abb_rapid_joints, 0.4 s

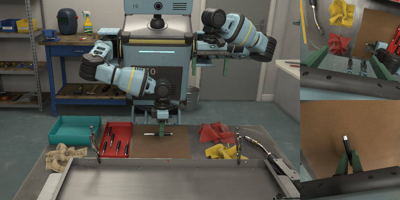R joints 111 8 -105 98 -94 76 -3, 410 28 38, 0 0 -100, 100 8 0, 12. L joints 122 41 -68 103 -75 116 -113, 450 210 329, 0 0 -100, 0 -100 0, 110. Torso joints 446. Base. Camera 1607 13 659, -93 -3 -36, -3 100 1
T_ROB_R: MoveAbsJ [110.5,7.8,-104.5,98.2,-93.9,75.8,-3.2], vmax, fine, tool0;
T_ROB_R: g_MoveTo 11.7;
T_ROB_L: MoveAbsJ [122.1,41.1,-68.4,103.0,-75.2,115.6,-113.3], vmax, fine, tool0;
T_ROB_L: g_MoveTo 110.0;
Set_torso [445.6];
Set_base [0.0,0.0,0.0];

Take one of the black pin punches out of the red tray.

T_ROB_R: MoveAbsJ [108.8,6.7,-105.4,96.4,-95.4,74.7,0.3], vmax, fine, tool0;
T_ROB_R: g_MoveTo 0.0;
T_ROB_L: MoveAbsJ [122.1,41.1,-68.4,103.0,-75.2,115.5,-113.3], vmax, fine, tool0;
Set_base [-0.1,-0.1,0.0];
